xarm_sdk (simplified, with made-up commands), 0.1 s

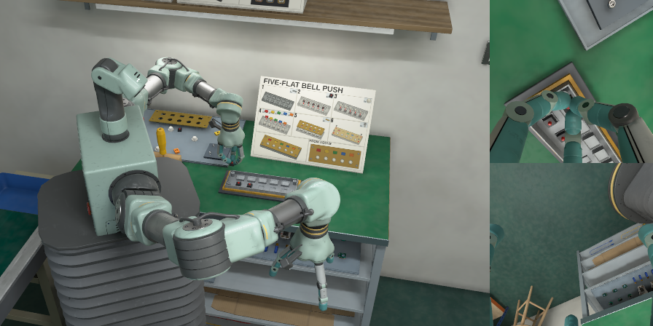R 383 -438 276, 0 0 -100, 0 100 0, 142, tips 0 -82 147, 71 41 147, -71 41 147. L 416 306 79, 5 9 -99, 50 86 11, 4, tips 0 6 145, 11 -3 147, -12 -5 147. Base. Camera -16 -1226 1254, 24 76 -60, 95 -30 0
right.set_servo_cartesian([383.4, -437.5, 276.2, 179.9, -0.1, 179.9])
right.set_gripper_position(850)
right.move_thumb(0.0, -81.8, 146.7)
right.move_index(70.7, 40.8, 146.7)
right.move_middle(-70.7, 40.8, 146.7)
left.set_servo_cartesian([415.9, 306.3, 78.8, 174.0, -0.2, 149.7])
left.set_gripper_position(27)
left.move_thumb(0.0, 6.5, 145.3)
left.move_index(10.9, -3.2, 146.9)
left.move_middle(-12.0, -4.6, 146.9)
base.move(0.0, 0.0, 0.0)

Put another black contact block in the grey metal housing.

right.set_servo_cartesian([383.4, -437.7, 276.1, 179.9, 0.0, 179.9])
left.set_servo_cartesian([458.5, 246.3, 78.6, 174.0, -0.3, 150.2])
left.set_gripper_position(0)
left.move_thumb(0.0, 6.1, 145.4)
left.move_index(4.3, -2.0, 144.3)
left.move_middle(-5.8, -3.5, 144.6)
base.move(0.0, -0.1, 0.0)
